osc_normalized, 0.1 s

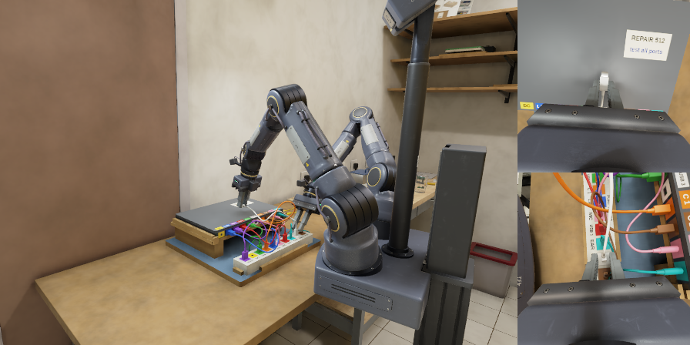R 342 -80 85, 10 59 -80, 99 -16 0, 21. L 548 -3 156, 27 -4 -96, -17 -99 0, 15. Base. Camera -185 984 543, 54 -81 -21, -83 -56 2

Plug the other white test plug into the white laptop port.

[-0.003, -0.012, 0.144, 0.008, -0.002, 0.001, 0.62, -0.123, 0.021, 0.004, 0.004, -0.013, -0.002, 1.00, 0.000, 0.000, 0.000]
